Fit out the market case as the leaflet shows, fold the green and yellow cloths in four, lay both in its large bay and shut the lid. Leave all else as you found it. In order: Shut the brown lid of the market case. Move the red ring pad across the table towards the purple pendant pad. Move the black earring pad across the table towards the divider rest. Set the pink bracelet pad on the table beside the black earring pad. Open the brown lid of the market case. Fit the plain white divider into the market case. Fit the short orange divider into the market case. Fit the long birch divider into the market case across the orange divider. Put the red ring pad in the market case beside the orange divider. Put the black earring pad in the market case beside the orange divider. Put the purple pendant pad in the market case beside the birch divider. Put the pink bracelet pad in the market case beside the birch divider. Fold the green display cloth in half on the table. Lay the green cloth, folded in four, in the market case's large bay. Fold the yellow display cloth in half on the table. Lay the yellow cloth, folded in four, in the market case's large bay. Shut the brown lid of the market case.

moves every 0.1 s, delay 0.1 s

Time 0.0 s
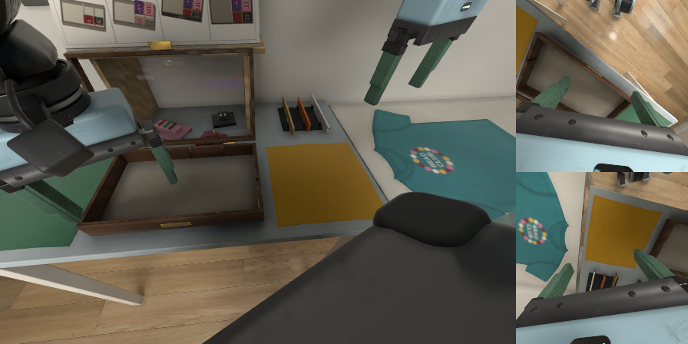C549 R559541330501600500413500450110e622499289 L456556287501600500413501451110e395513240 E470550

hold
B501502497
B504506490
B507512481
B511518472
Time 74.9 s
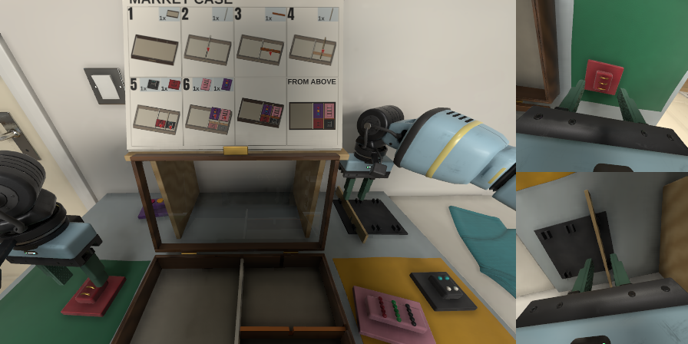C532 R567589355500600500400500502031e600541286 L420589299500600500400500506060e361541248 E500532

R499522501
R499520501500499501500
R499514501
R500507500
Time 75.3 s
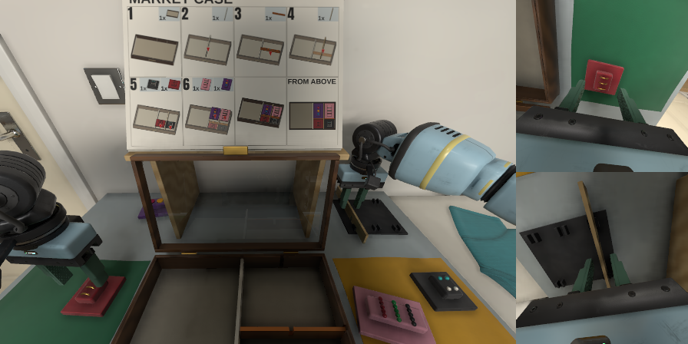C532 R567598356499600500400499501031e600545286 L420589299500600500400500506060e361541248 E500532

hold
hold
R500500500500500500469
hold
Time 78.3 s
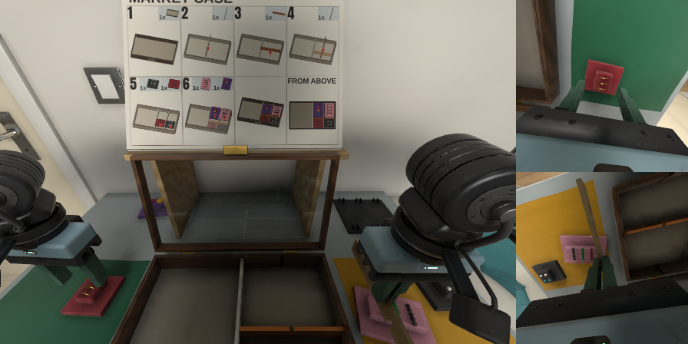C532 R542579285501600501400501500005e618533273 L420589298500600500400500505060e361541248 E500532

R449502496e454492533
R450502505e454494529
R453503509
R459503510
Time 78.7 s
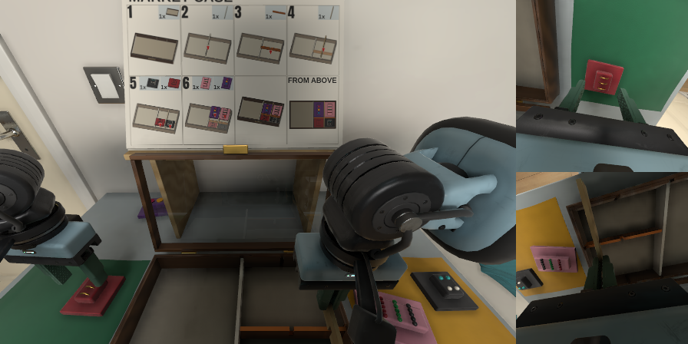C532 R520581286501600500400501500005e597531286 L420589298500600500400500506060e361541248 E500532

R473507507
R486510504
R495511502
R499510501
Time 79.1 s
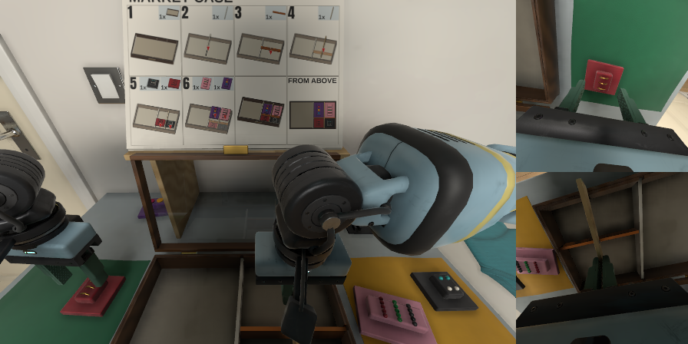C532 R512584288500600500400500500005e589533289 L420589298500600500400500506060e361541248 E500532

R501507500
hold
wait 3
R501501501500499500500
R502502502500499499500
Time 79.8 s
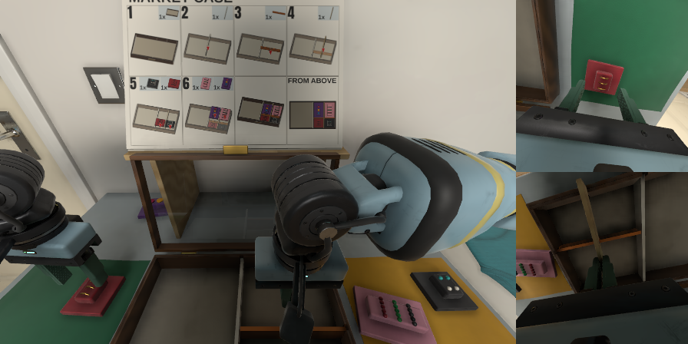C532 R512586288500600500400500499005e590534289 L420589298500600500400500506060e361541248 E500532

R501503502
R500502501
R500502500
hold
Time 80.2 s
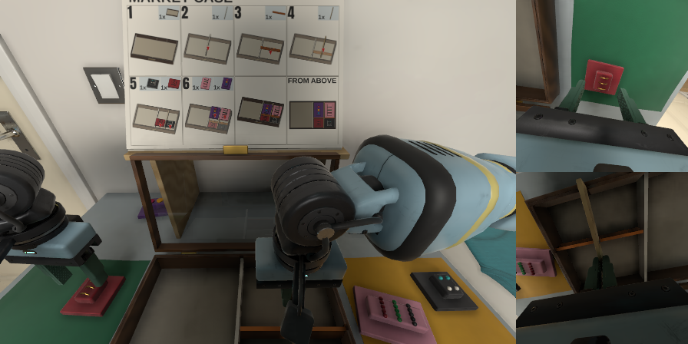C532 R513587289501600500400501499005e590535290 L420589298500600500400500505060e361541248 E500532

R500501500
R500502500
R500502500
R500502500
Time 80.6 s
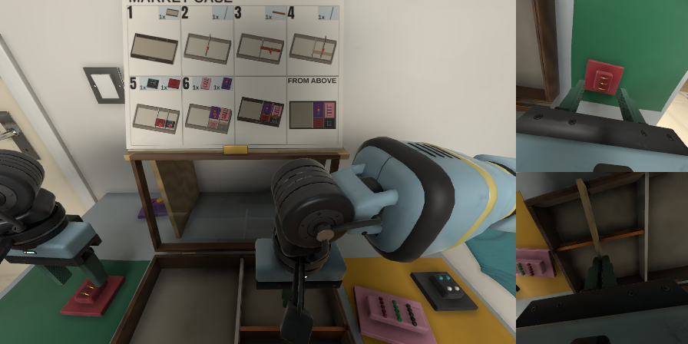C532 R513588289501600500400501499005e590535290 L420589298500600500400500506060e361541248 E500532

R500502500
hold
R500501500
R500501500
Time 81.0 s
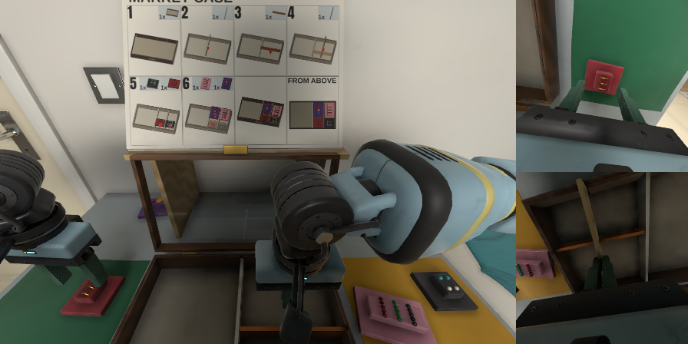C532 R513589289501600500400501499005e590535290 L420589298500600500400500506060e361541248 E500532

R500501500
hold
hold
R501503501
R502506502
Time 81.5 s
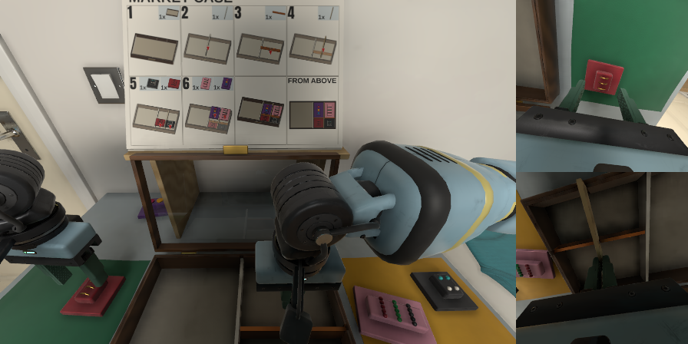C532 R513589289501600500400501499005e590536290 L420589298500600500400500506060e361541248 E500532

R502507502
R502508501
R502507500
R502505500
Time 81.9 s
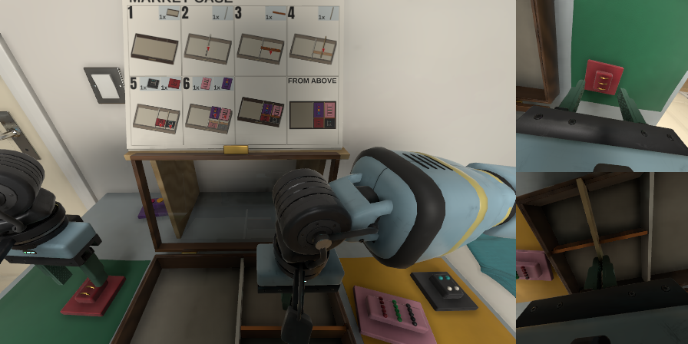C532 R513592289500600500400500499005e590538290 L420589298500600500400500506060e361541248 E500532

R501504500
R501504500
R501504500
R501504500
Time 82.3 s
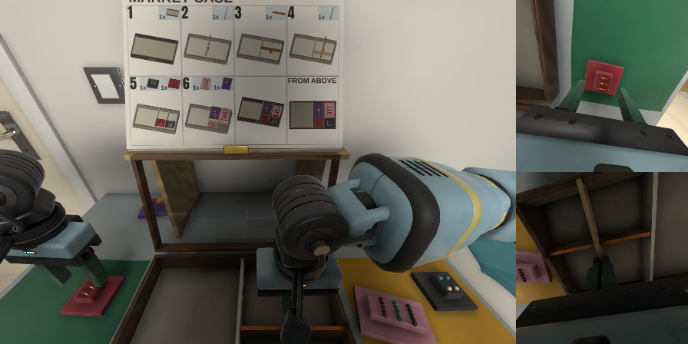C532 R513594289500600500400501499005e590539290 L420589298500600500400500506060e361541248 E500532

hold
hold
hold
R501503500e500499500
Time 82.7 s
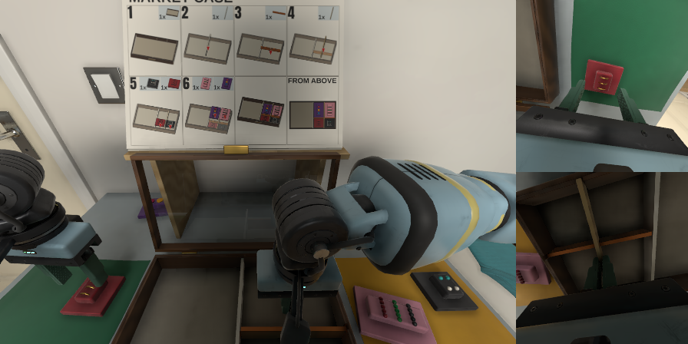C532 R513595289501600500400501499005e590539290 L420589298500600500400500506060e361541248 E500532

R501506500e500499500
R501507500
R500506500
R500504499
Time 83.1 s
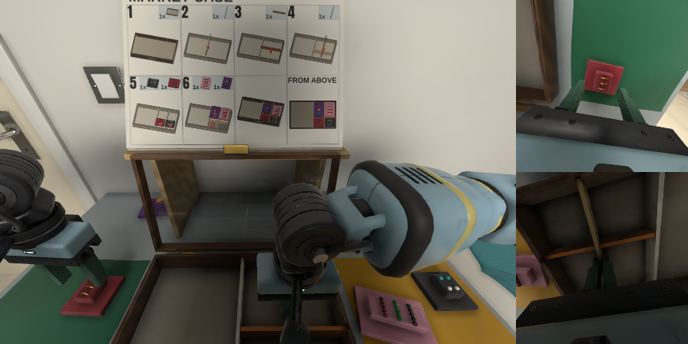C532 R513597289501600500400501499005e590539290 L420589298500600500400500506060e361541248 E500532

hold
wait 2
R500501500499500500523
hold
R500501500
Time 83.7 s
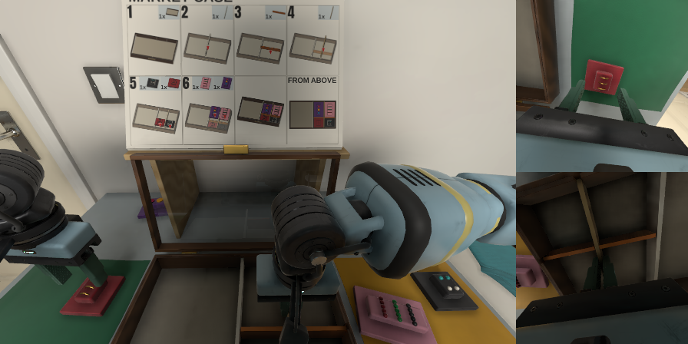C532 R513597289501600500400501499020e590540290 L420589298500600500400500506060e361541248 E500532

hold
hold
hold
L500505500
L500510500
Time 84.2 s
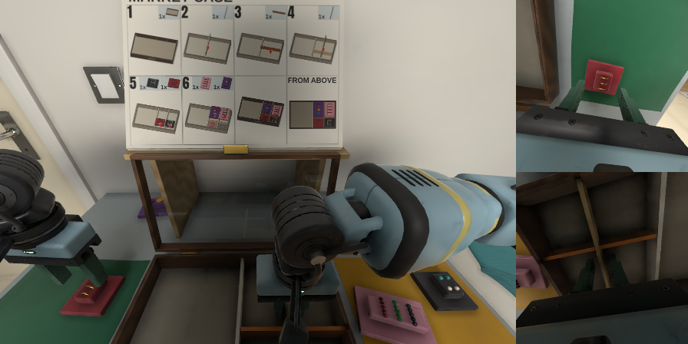C532 R513597289501600500400501499028e590540290 L420589298500600500400500506060e361541248 E500532

L499517499
L499521499
L499518500
L500513500
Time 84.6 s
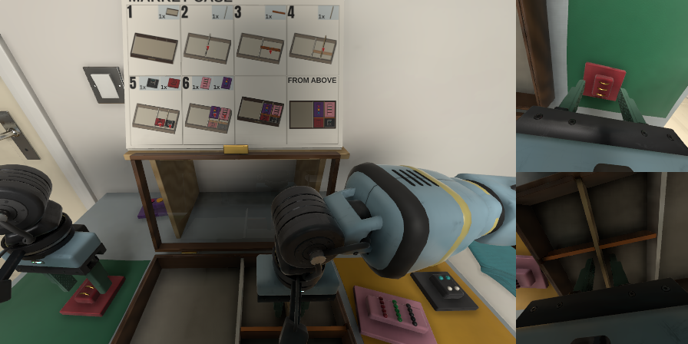C532 R513597289501600500400501499028e590540290 L419597298500600500400500505060e361544248 E500532

hold
L500502499
L500500500
L500500500500500500460
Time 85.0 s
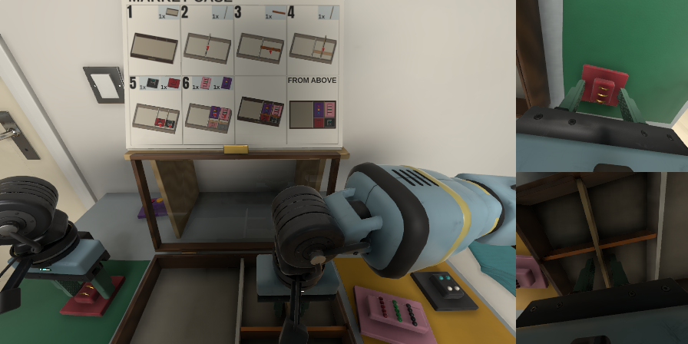C532 R513597289501600500400501499028e590540290 L419599298500600500400500505060e361545247 E500532

hold
hold
hold
hold
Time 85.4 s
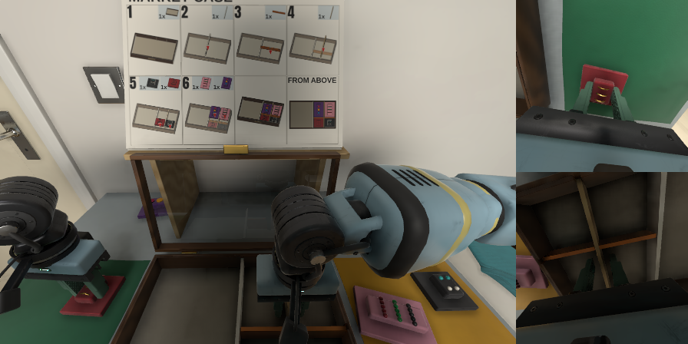C532 R513597289501600500400501499028e590540290 L419599298500600500400500505033e361545247 E500532

hold
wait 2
R500493500 L500493500
R501485500 L500485500
R502474500 L502473499
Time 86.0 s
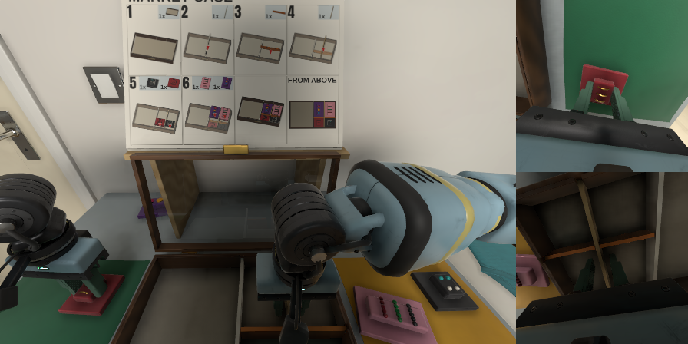C532 R513593289501600500400501499028e590538290 L419595298500600500400500505033e361544247 E500532

R506468500500500500532 L507465498
R522473503498500500500 L522471493e507487514
R538484505496500500500 L537482488500499500500e513487523
R548494506495500500500e523499488 L547491486e518489529
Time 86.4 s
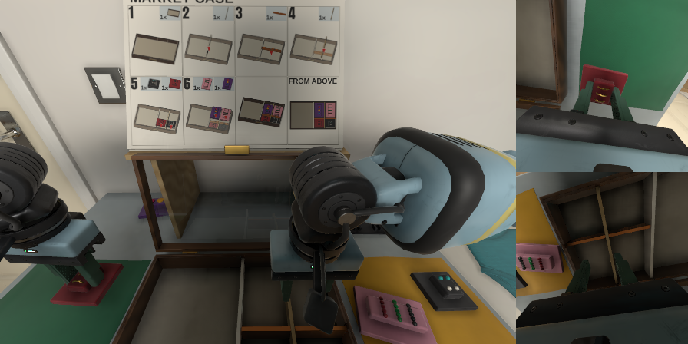C532 R523584290501600497400501499059e599534286 L429585295500600500400500505033e364539253 E500532

R552500507494499500500e544507475 L551497484500499500500e522491533
R553501507494500501500 L551499483e528492536
R554501507495500500500 L552499483500499500500e531490536
R553501507495500500500 L552499484e537491537
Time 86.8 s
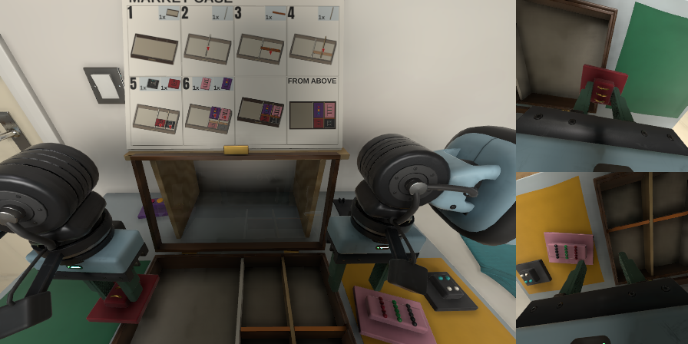C532 R546583293501599489400500498060e618537273 L451583287499600500400499503033e376534269 E500532

R552501507495500500500 L552499484500499499500e542490535
R552501507495500499500 L552498484500499499500e546488532
R553502507495499499500 L551499483e550489529
R553502507495499500500 L551499483500499500500e552491526
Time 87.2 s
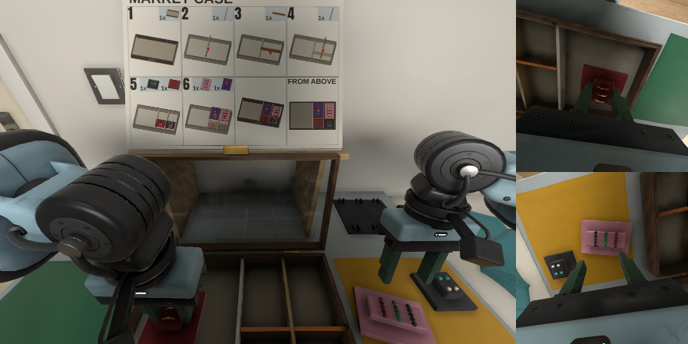C532 R569584296501598480400500497060e630540260 L474583280499600500400499502033e397529284 E500532

R552501507495500500500 L551499484500498499500e553491521
R548502506495500499500 L550499484e555492516
R540503506496500499500 L546499485e551495512
R523507504 L535503489e538497507
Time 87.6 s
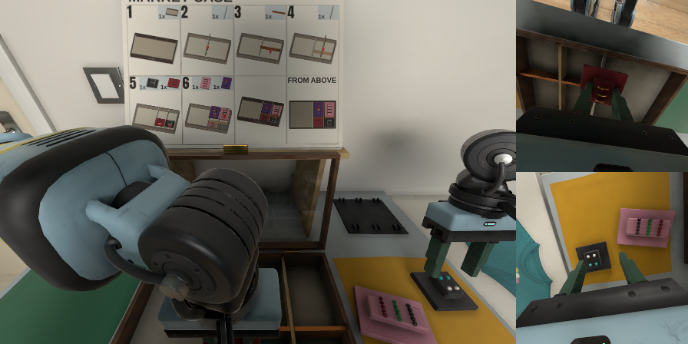C532 R590585299500596473400500497060e635541252 L496582272499600500400499500033e421526291 E500532

R508511501 L521507494e523502504
R501508500500500499500 L508509497e510504502
L502510499500499500500
R499500500 L500507500
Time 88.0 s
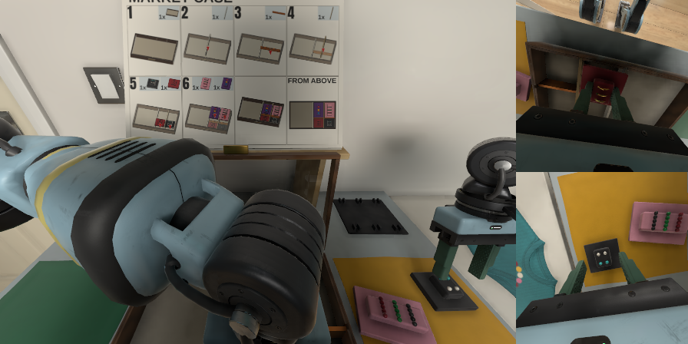C532 R592588299501596472400500497060e636542251 L502586270500600500400500500033e428527292 E500532

hold
hold
hold
hold
Re500495499 L502501500500500499500
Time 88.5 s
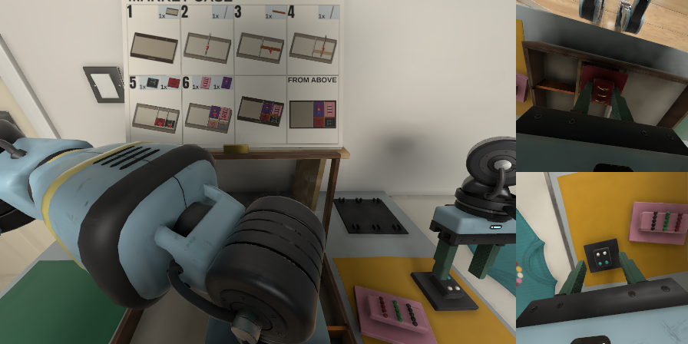C532 R592587299501596473400500497060e636542251 L502586270500600500400500499033e428527293 E500532

L504503500
L503504500
L501504500
L500504500
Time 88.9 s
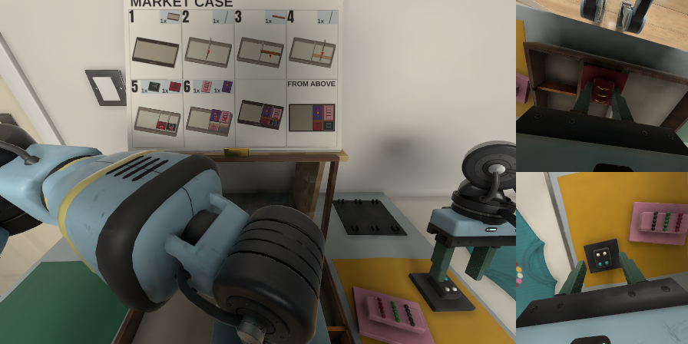C532 R592589300501596472400500497060e635543251 L503589271501600500400501499033e428529293 E500532

L500506499
L500507500
L500507500
L500505500
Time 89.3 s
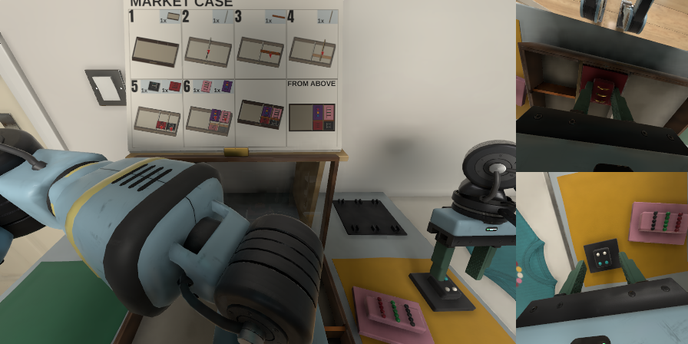C532 R592589300501596473400500497060e636543251 L503592271501600500400501500033e429531294 E500532

L500503500
L500502500
hold
hold
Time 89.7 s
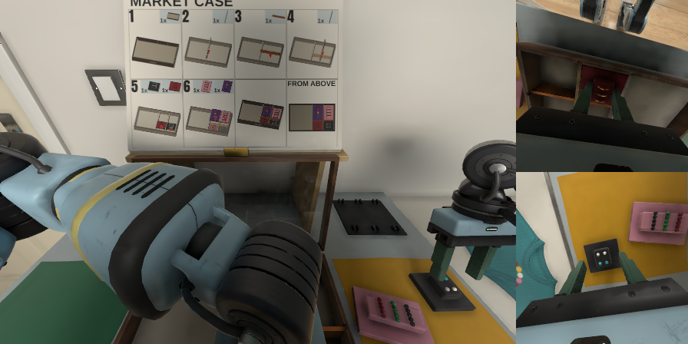C532 R592589300501596473400500497060e636543251 L503593270501600500400501499033e429531294 E500532

hold
L500504500
L500509500
L500513500
L500513500
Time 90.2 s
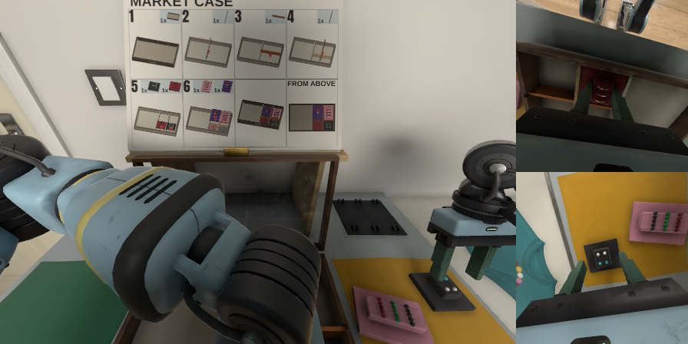C532 R592589300501596473400500497060e636543251 L503596271501600500400501499033e429533294 E500532

L500510500
L500507500
hold
L500503500500500500500
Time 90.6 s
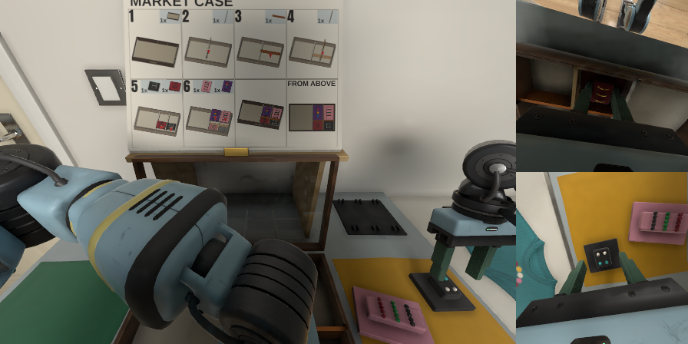C532 R592589300501596473400500497060e636543251 L503599271501600499400501500033e429535294 E500532

hold
hold
L500502500500500500512
hold
hold
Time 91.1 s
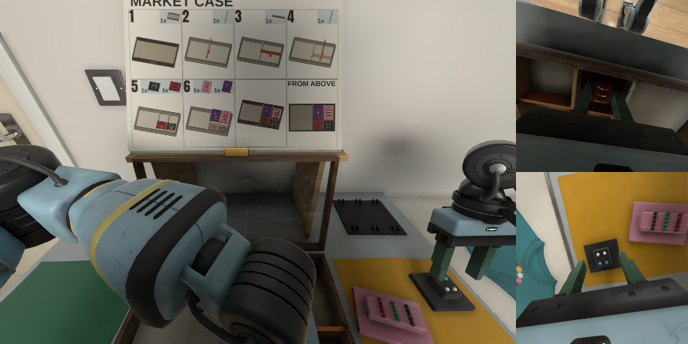C532 R592589300501596473400500497060e636543251 L503600270501600499400501500042e429536294 E500532

L500501500501500500500
hold
hold
hold
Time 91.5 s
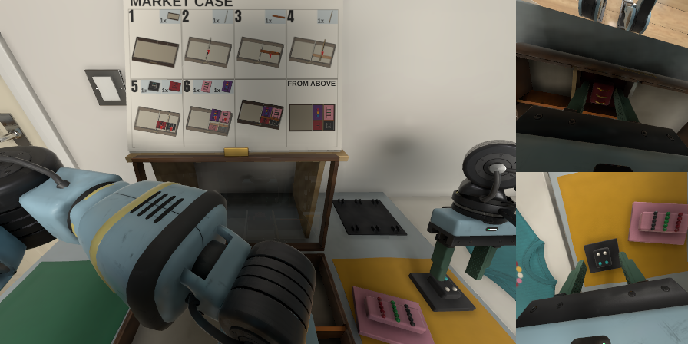C532 R592589300501596473400500497060e636543251 L503600270501600500400501500045e429536294 E500532

R500505500
R500511500
R501517500
R501521500
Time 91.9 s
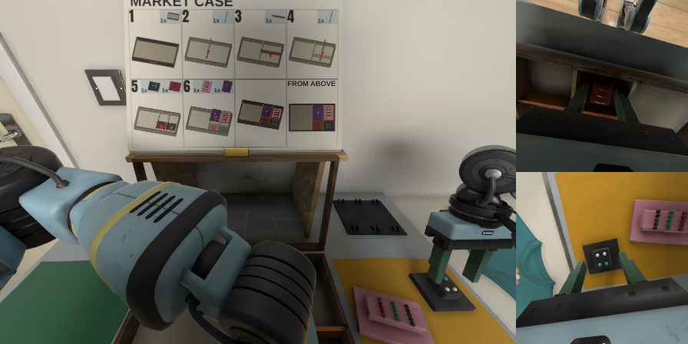C532 R592593300501596473400500497060e636544251 L503600270501600500400501500045e429536294 E500532

R501519500
R501513500
R500507500
hold
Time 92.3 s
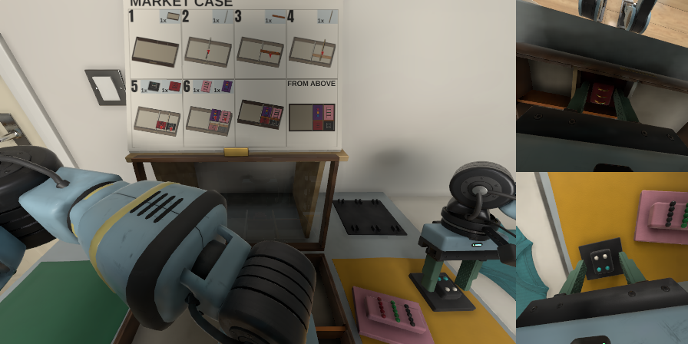C532 R592600300501596473400500497060e636546251 L503600270501600500400501500045e429536294 E500532

hold
R500500500500500500460
hold
hold
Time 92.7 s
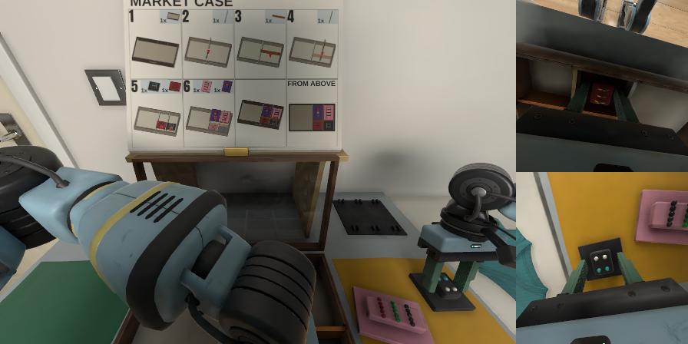C532 R592600300501596473400500497040e636546251 L503600270501600500400501500045e429536294 E500532

hold
hold
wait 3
R500493500 L500493500
R500485500 L500486500
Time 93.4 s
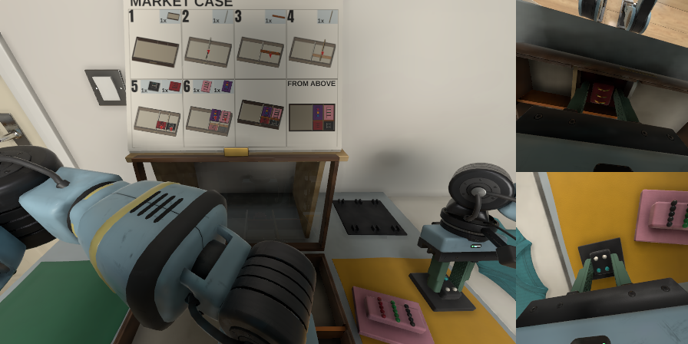C532 R592599300501596472400500497033e636546251 L503600270501600500400501500045e429535294 E500532

R498473499 L498475500500499500500
R494465497 L493468501500498500510e491480495
R479469491 L477474503500493500500e473483493
R464479486 L461484505500488500500e457491490
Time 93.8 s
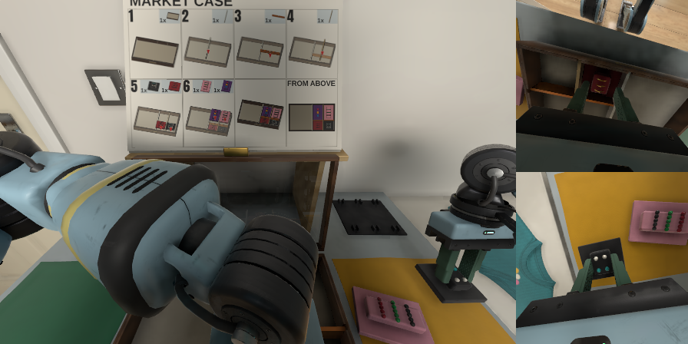C532 R590587299501596473400500498033e635542252 L500588271501600500400501497054e423528292 E500532

R454488482 L452491507499485499500e447496485
R451494480e489492518 L449496508499484500500
R451496479499501501500 L449498508500483500500
R450496479 L449497507500483500500
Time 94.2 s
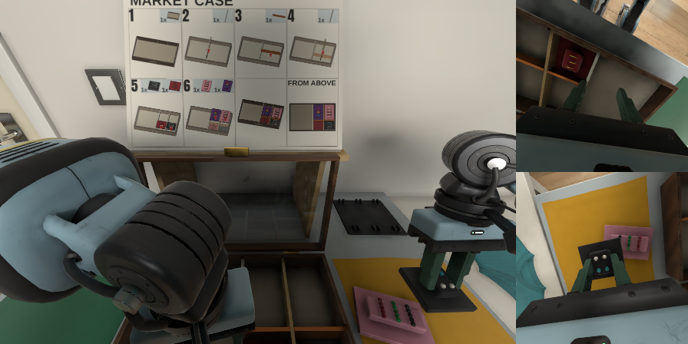C532 R570582290502596473400501497033e630538260 L479584274502600500404502474055e398528284 E500532

R449498480 L448497507500484500500
R449499480e474493528 L448498507500484501500e449504462
R450500479e472491528 L449498509499483501500
R451501480 L450498512499483500500
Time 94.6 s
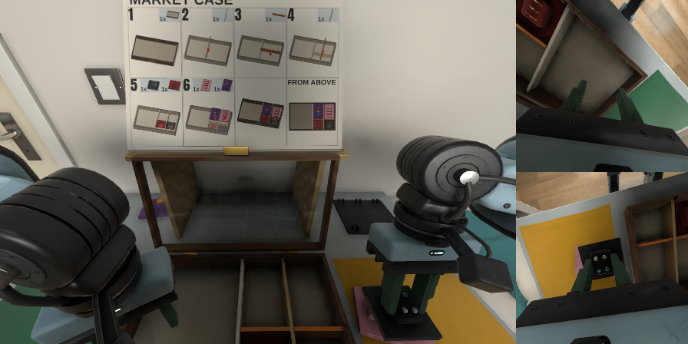C532 R548581281501596473400500498033e618536273 L456584278502600500414502450055e376531267 E500532

R452502480 L450498516500483500500
R455502482 L451498519500483500500
R467504487 L454499522500484500500
R480507492500501500500e483498510 L456500526500484501500
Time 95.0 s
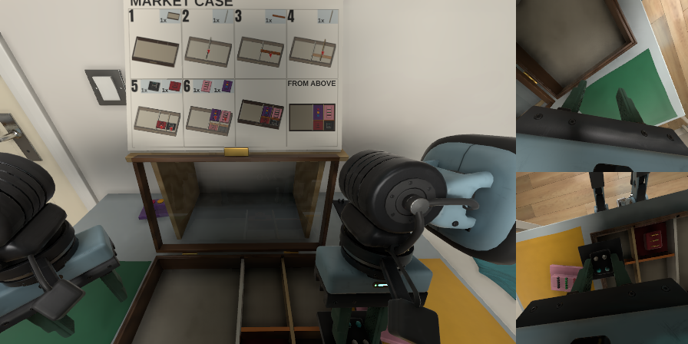C532 R528582273501596473400500498033e603535283 L434583286503600500430502429055e363537250 E500532

R491510496 L458500530500483501500
R498511499 L461501534500483500500
R500507501 L466501539500483500500e501499501
L471501543500482500500
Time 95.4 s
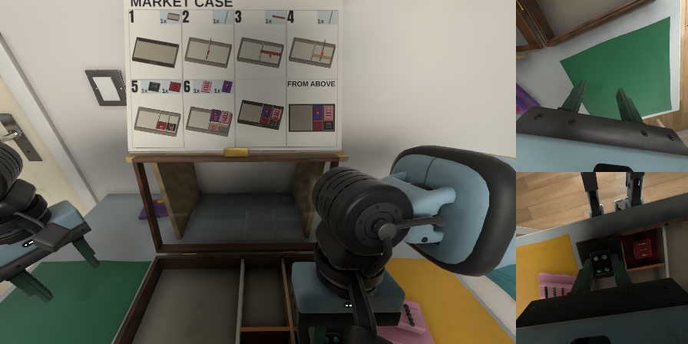C532 R524587271501596473400500499033e601536285 L416583300503600500450501413055e360539246 E500532

L477502547500483500500
L482503549500483500500
L487503551500483501500
L489502552500484501500e522496533
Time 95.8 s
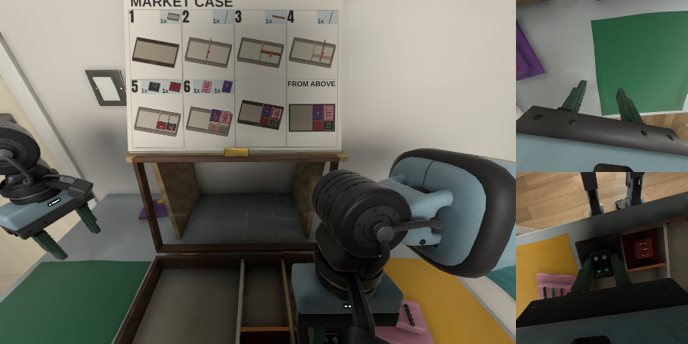C532 R524587272501596473400500499033e601536285 L406584320504600500475500403055e366538256 E500532

L490502552500484500500e525493533
L489502552501484500500
L490503549501485501500
L492503546501486500500
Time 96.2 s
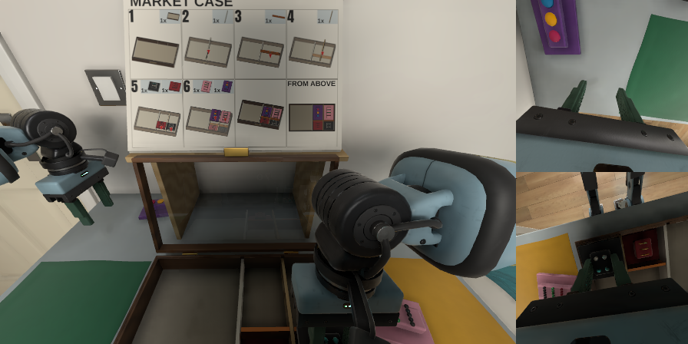C532 R524586272501596473400500499033e601536285 L400586343504600499500499400055e378537271 E500532

L497503541501488500500
L504506534501490501500
L513508525501493501500
L521510515
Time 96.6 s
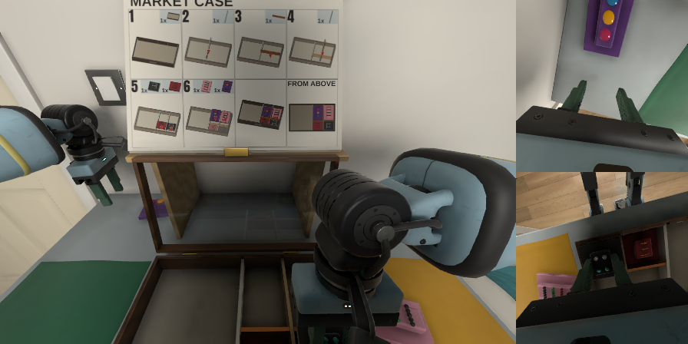C532 R524587272501596473400500499033e601536285 L399588359504600500517499402055e392538282 E500532

L525511509
L525510506
L521509504
L516508503500500500500
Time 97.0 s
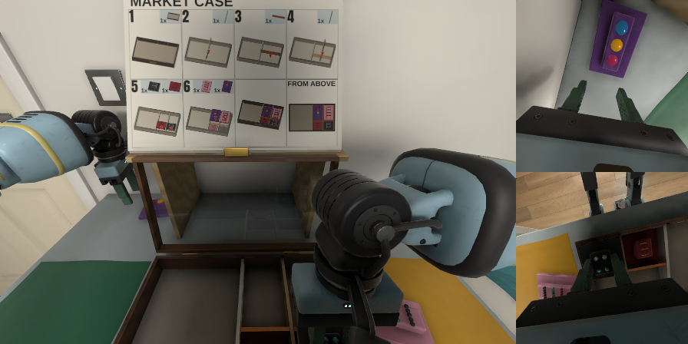C532 R524587272501596473400500499033e601536285 L409592362503600501519500402055e397540285 E500532

L510505503
hold
hold
hold
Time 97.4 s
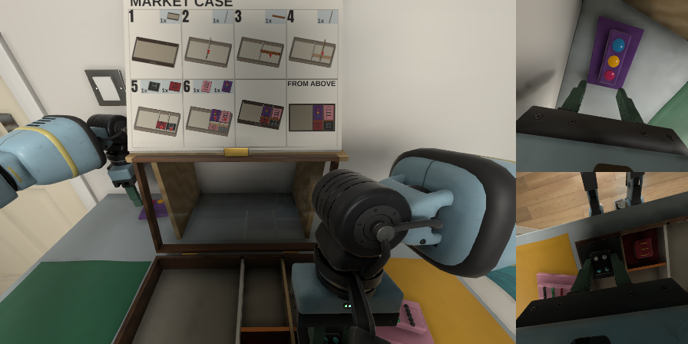C532 R524587272501596473400500499033e601536285 L413594363503600501519500402055e398541286 E500532

hold
R501502499500499500500
R501503499
R501504499
R500506500
